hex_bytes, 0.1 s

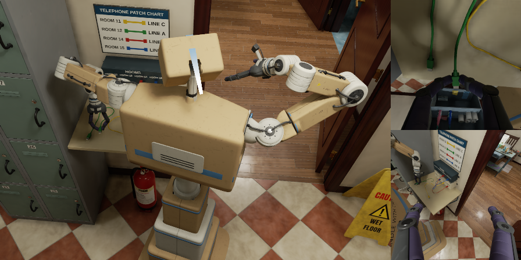R 213 796 1031, -45 60 66, 77 -12 63, 126, tips 0 -74 146, 0 74 147. L -437 1314 1176, 4 96 -28, 99 -1 12, 8, tips 0 12 145, 0 -13 146. Base. Camera 1383, 3 74 67, 100 -4 0

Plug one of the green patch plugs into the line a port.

8018058058008008000008008008008008008008528307DA78180A666FFF800800800800800800800800800
